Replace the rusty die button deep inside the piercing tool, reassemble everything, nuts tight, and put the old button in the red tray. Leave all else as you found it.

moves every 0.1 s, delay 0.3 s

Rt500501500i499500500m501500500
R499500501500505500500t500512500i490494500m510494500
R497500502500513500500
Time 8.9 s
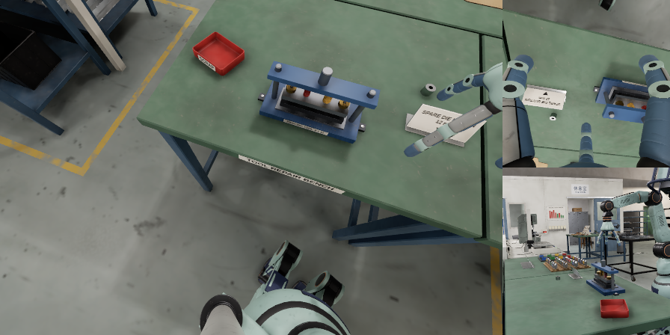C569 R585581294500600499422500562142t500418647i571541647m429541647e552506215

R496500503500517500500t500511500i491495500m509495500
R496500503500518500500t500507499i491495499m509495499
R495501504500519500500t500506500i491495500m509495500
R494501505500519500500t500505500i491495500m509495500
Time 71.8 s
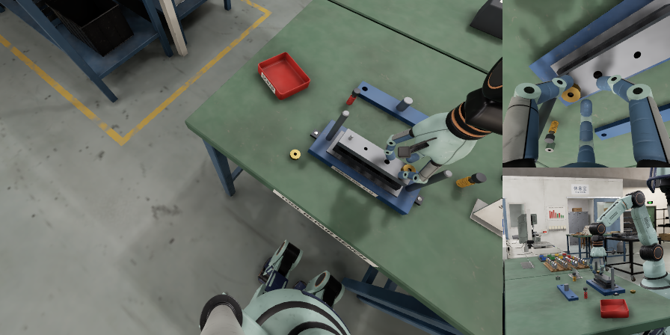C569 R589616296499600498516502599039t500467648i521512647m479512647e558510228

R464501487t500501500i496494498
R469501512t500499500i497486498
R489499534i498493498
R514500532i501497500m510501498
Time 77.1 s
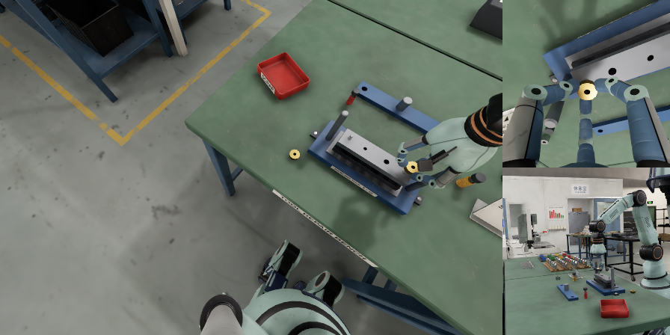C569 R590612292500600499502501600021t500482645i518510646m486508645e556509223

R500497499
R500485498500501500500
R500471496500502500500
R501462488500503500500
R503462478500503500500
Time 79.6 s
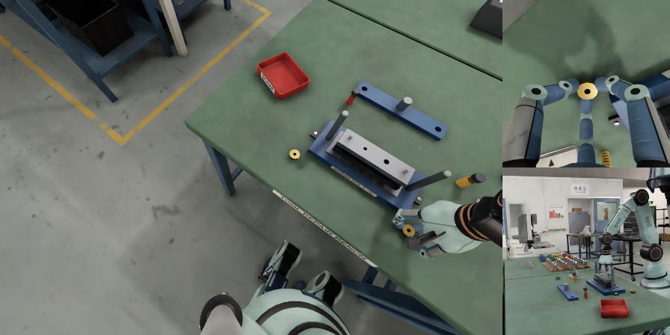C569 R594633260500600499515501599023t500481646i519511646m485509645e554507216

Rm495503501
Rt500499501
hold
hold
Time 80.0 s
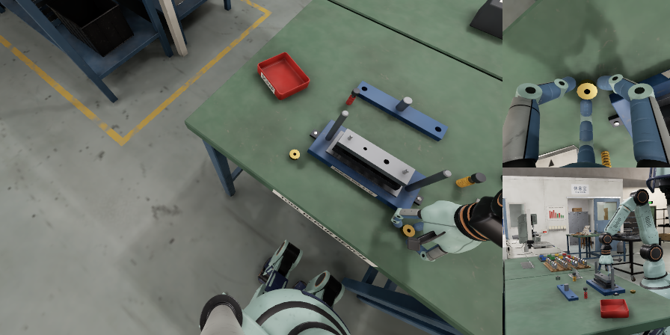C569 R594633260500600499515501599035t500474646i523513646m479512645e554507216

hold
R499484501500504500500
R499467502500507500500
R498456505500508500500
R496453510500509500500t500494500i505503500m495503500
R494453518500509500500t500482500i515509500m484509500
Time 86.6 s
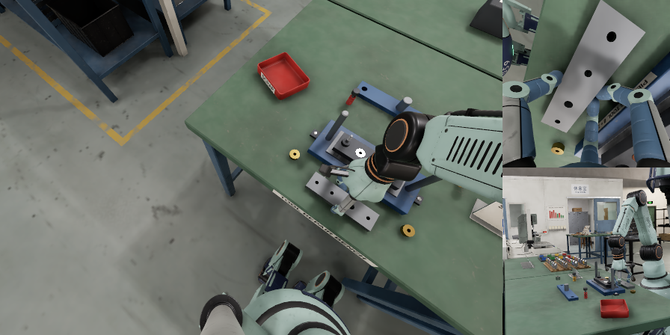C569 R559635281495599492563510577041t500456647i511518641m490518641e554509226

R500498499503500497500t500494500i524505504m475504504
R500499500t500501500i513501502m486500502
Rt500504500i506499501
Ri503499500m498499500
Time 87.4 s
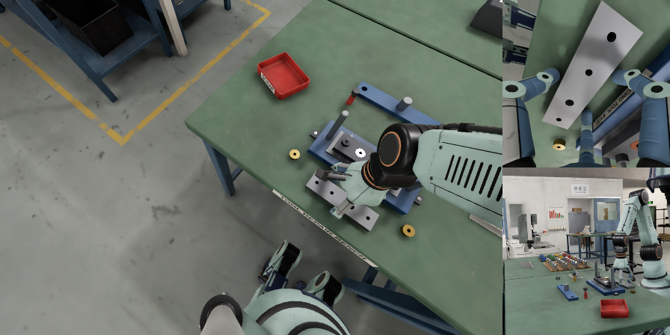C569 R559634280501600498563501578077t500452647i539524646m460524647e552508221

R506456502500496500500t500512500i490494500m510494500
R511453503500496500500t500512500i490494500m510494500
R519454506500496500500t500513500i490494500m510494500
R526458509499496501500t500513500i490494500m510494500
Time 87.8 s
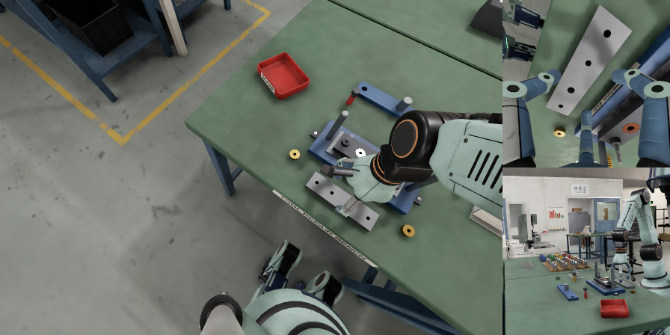C569 R560621281501600498560501580069t500458647i537522646m463521647e551506213

R534465513499496500500t500506500i490494500m510494500
R541473515500495500500t500506500i496498500m504497500
R546483516500495500500i496498500m504498500
R546495516500496499500t500505499i497498499m504498499
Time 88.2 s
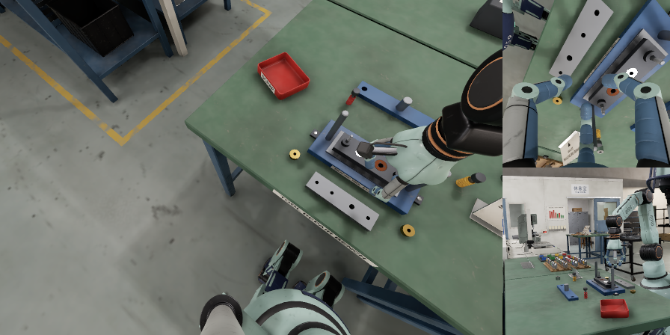C569 R569604284500600498555501583043t500472647i526516646m474515647e550505208

R532518511500496499500t500512495i487492494m513492494
R517537506500496499500t500501500i499499500m501499500
R505541502500496499500t500497501m498501501
R501535500500496500500
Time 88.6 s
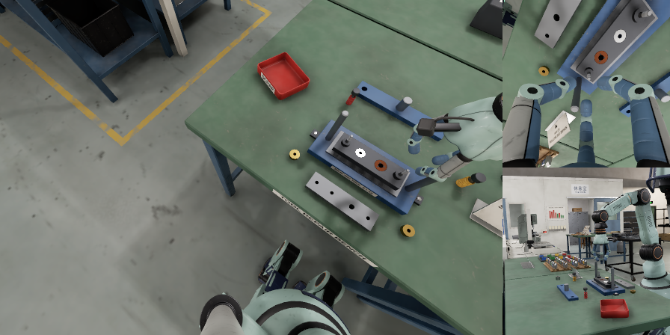C569 R588599291499600499549501587032t500477646i521513646m479512646e552507216

R500521500t500497501
hold
hold
hold
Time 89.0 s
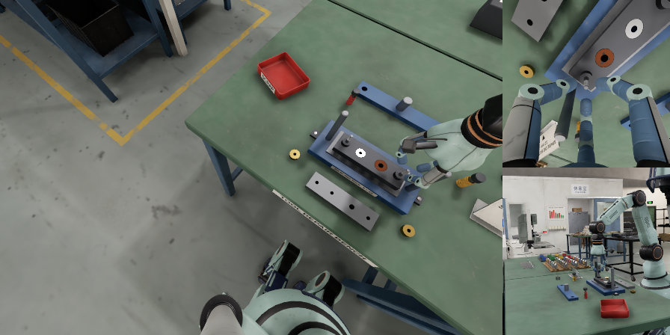C569 R590615291499600498544502590031t500476647i520512646m480511646e557509224

R500512500
R499524500
R499521500
R500512499501499500500
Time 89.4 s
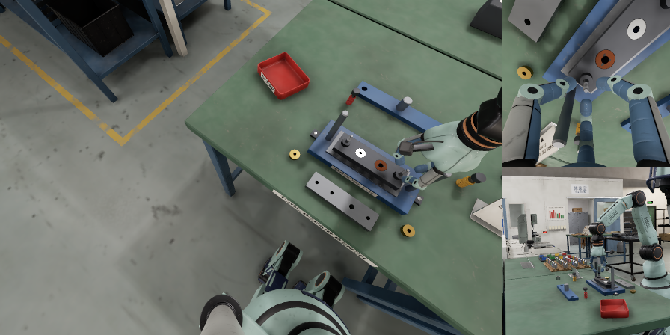C569 R590616292500600499544501590032t500476647i521512646m480512646e557509225

R500505499
Rt500505500i497498500m503498500
hold
hold
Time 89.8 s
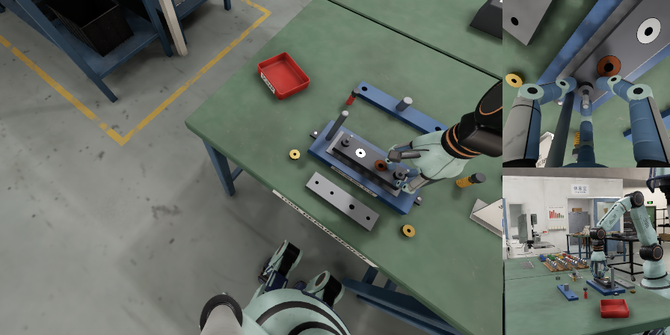C569 R590623292499600499543501590031t500477646i521512646m480512646e559511228

Rt500505500i497498500m503498500
Ri497498500m503498500
Rt500504500i497498500m503498500
Ri497498500m503498500
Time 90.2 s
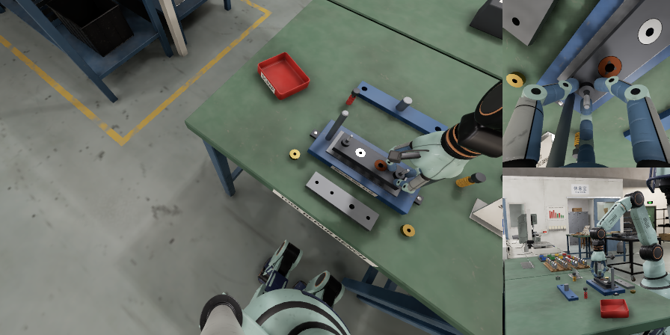C569 R590623291499600499543501590025t500480646i518510646m482510646e559511228

Rt500502499i498499499m502499499
Rt500505498i494497497m506497497
Rt500507496i492495495m509495495
R500502500t500506497i492496496
R500499501
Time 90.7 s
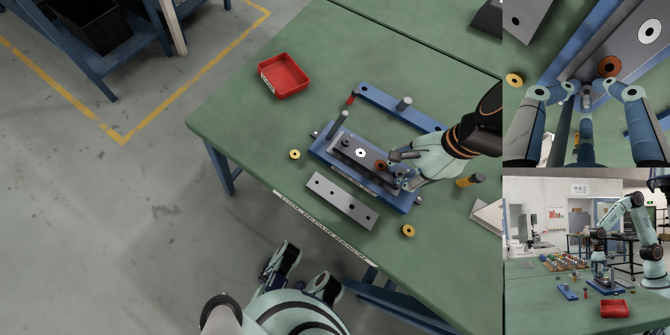C569 R590623291499600499543501590019t500483646i515509646m485509646e559511228

R500494501t500506498i492496497m508496497
R500488500
R500484500t500504499i496497498m505498498
R500479500
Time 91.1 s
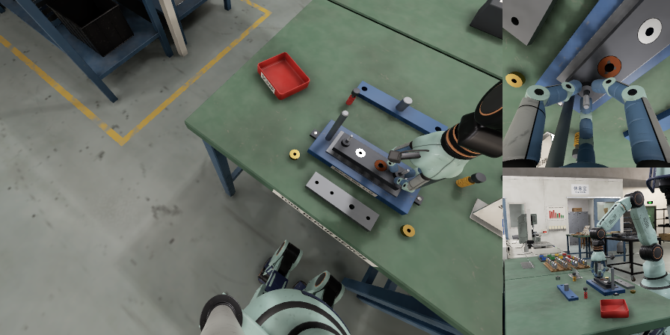C569 R590623291499600499543501590017t500484645i514508645m485508645e559511228

R500478500i495497498
R500485500
Rt500505498i494497497m506497497
Rt500506497i492496496m506496497
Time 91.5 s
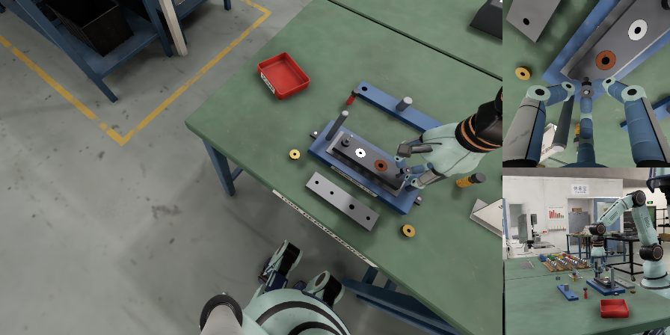C569 R590615291499600499543501590017t500484646i515508646m486508646e557509224

Rm507495496
R499498500i491496496
R500485500
R502472500i492495496m508496497
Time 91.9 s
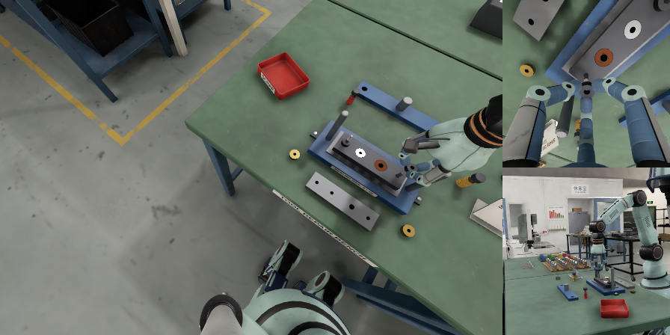C569 R590613291499600499543501590017t500485646i515508646m486508646e556509223

R512466502
R523468506
R536482510
R544498512
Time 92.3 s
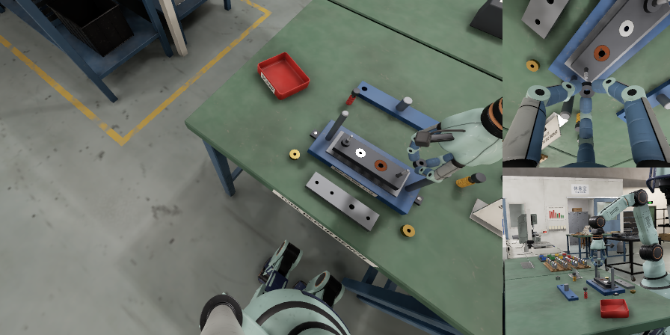C569 R591605292499600499543501590016t500485646i515508646m486508646e555508221

R546511512
R543519511
R537529509
R530537508
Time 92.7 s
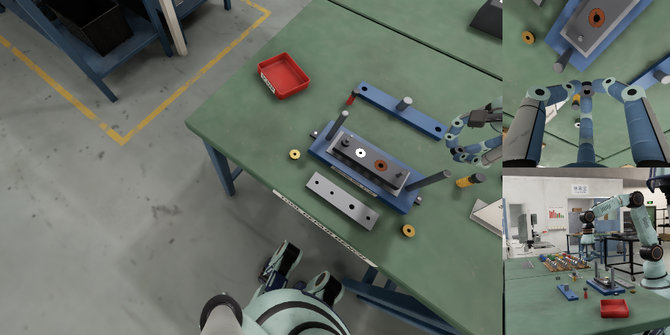C569 R609600297499600499543501590016t500485646i515508646m486508646e562512229

R521543506
R514545504500500499500
R508542501
R504536501
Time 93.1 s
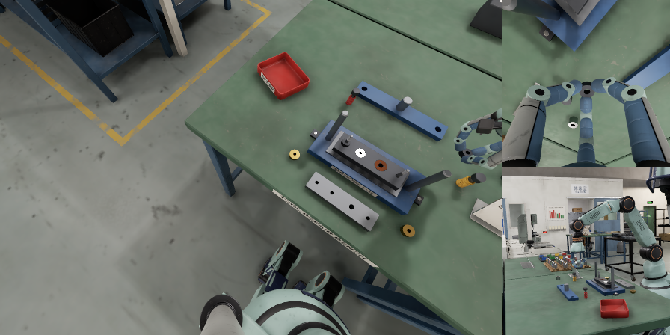C569 R622613300499600499543502590016t500485646i515508646m486508646e570518236

R501526500
R499516500
R499509500
R500505500t500504498i493497497m506497497
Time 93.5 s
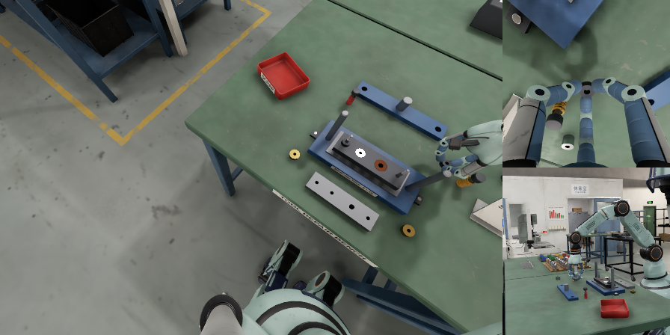C569 R625630301499600499543502590016t500485646i515508646m486508646e576524243

R500502500t500501499i498499499m502499499
Rt500499500i501501500m499501500
Rt500497500i503502500m497502500
Rt500495500i504502500m496502500
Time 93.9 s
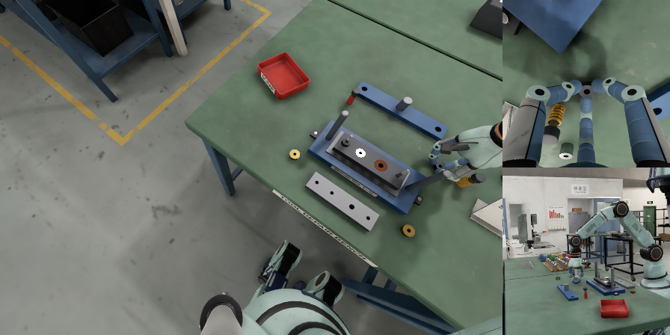C569 R625634301499600499543501590017t500484646i515508646m486508646e578525244

Rt500494500i505503500m495503500
Ri503502500
Rt500497501i502501501
hold
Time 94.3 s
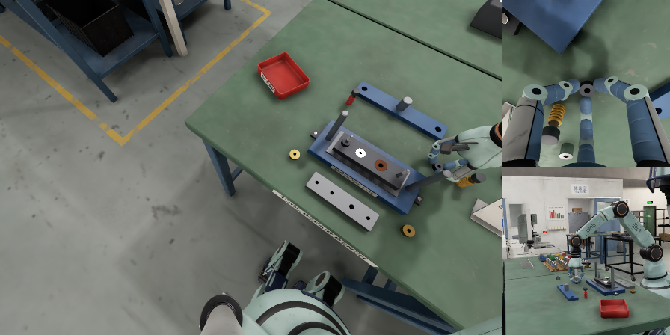C569 R625634301499600499543501590024t500480646i518510646m483510646e578525244

hold
R496483501500504500500
R491467502500507500500
R479462504500508500500
R466464506500508500500
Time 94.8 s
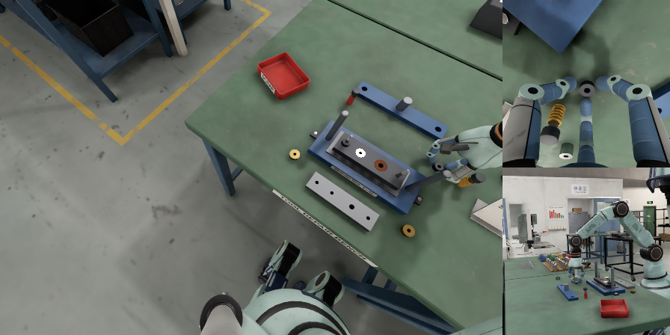C569 R625633300499600499544501590032t500476647i521512647m480512646e577525244

R455472509500507500500
R450481510500507500500
R448490511500508501500
R447495512500508501500
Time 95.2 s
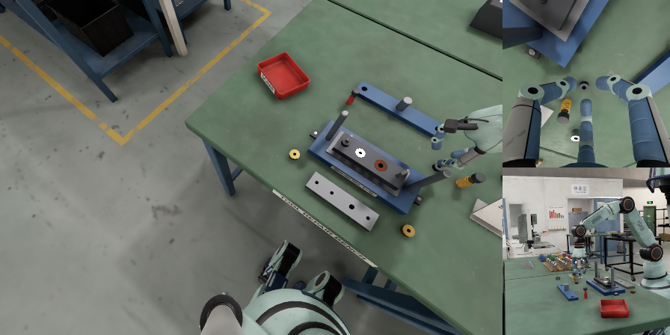C569 R614617303500600499555500584032t500476647i521512647m479512646e570519239

R446498512500508501500
R446500511500508501500
R447500511500508501500
R449501511500508501500
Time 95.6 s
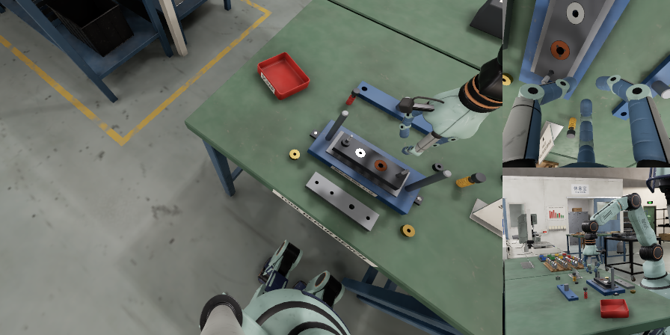C569 R590613308500600499564500577032t500476647i521512647m479512646e561514235

R457506509500508501500
R469511506500507501500
R484508504
hold
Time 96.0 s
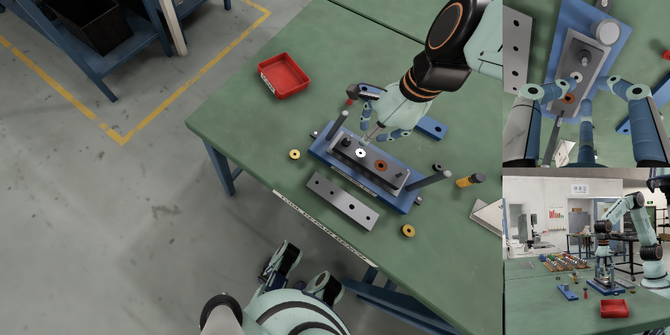C569 R568613312500600499573501568032t500476647i521512647m479512646e555513235

R500500500
hold
R500503500
R501514500
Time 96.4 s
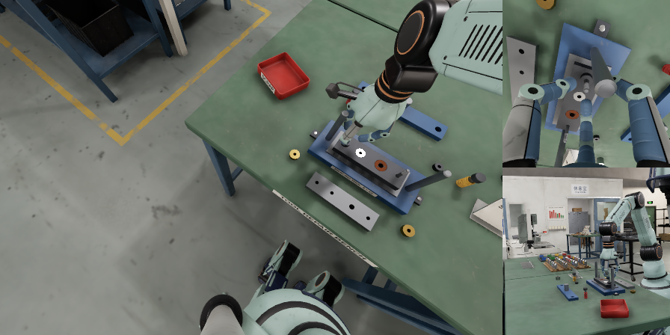C569 R561616314500600499576501565032t500476647i521512647m479512646e554513237

R501524500
R501522500
R501511500
R500505500
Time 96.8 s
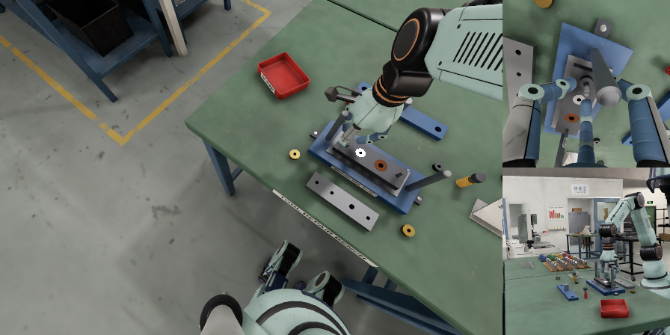C569 R562620314500600499576501565032t500476647i521512647m479512646e554514238

Rt500505500i496498500m504498500
hold
Rt500505500i496498500
Rt500505500i496498500m504498500
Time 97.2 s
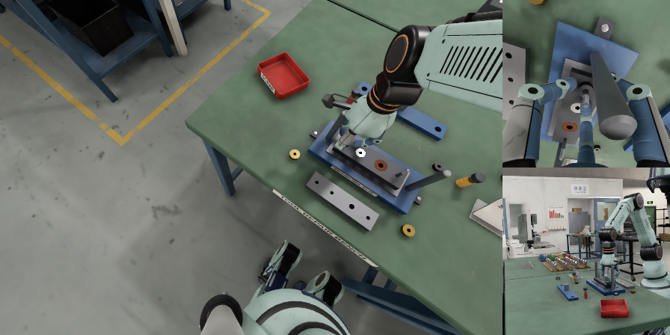C569 R562623314499600499576501565031t500477647i520511646m480512646e555515240

Rt500505500i496498500m503498500
R501504500m503498500
Rt500502499i497498499m502498499
Rt500505497i493496496m506496496
